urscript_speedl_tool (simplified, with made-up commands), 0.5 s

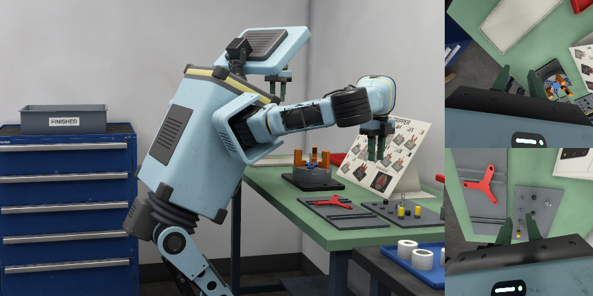R 493 313 1724, 0 100 1, 85 0 52, 28. L 240 180 2375, 0 100 0, 78 0 -63, 38. Base. Camera 487, 0 17 99, 100 -1 0

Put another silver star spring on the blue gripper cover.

right: speedl(in_tool([-0.199, -0.023, 0.071, -0.01, 0.00, 0.33]), a=5)
right: rq_move(190)
left: speedl(in_tool([0.000, 0.000, 0.000, 0.00, 0.00, 0.00]), a=5)
left: rq_move(166)
set_base([0.000, 0.000, 0.000])
